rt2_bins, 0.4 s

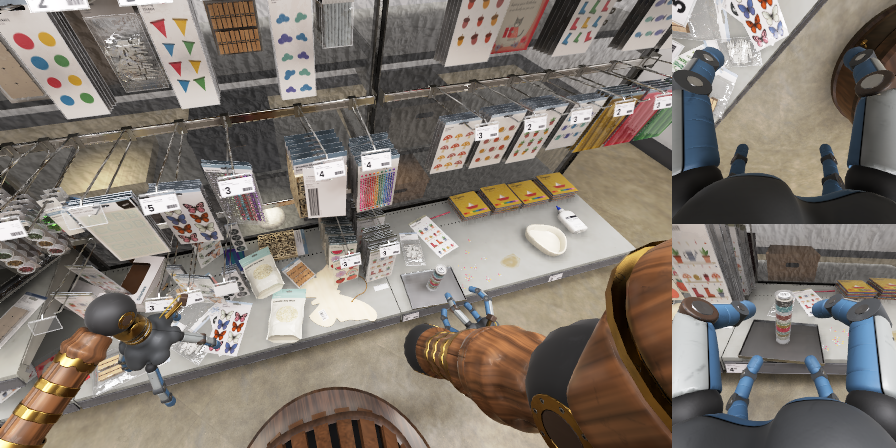R 434 -570 307, 98 -1 -22, -16 -73 -67, 110, tips 0 -65 179, 64 0 179, 0 64 179, -65 0 179. L 438 343 483, 0 0 -100, 0 -100 0, 195, tips 0 110 179, 110 0 179, 0 -110 179, -110 0 179. Camera 106 -19 1325, 61 -16 -78, -26 -97 0

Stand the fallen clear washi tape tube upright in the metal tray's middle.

1 128 128 128 128 128 128 112 128 128 128 128 128 128 128 128 128 128 128 128 128 128 128 128 128 128 0 128 128 128 128 128 128 128 128 128 128 128 128
